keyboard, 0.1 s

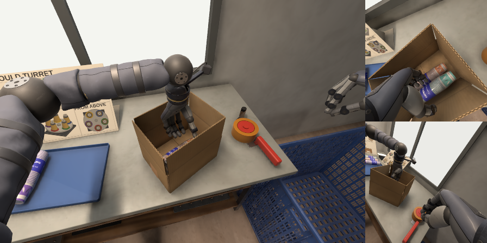R 369 282 315, -32 94 7, -58 -26 77, 0, tips 15 41 124, 21 51 126, 4 49 125, -12 51 122, -28 53 109. L 16 429 365, 37 82 -43, 53 -57 -63, 62, tips 15 -8 124, 21 -85 125, 4 -85 125, -12 -86 121, -28 -88 109. Base. Head 4 46. Camera 1390, 0 72 70, 100 0 0

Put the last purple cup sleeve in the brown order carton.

L> a9 r25 i1 e1 j1
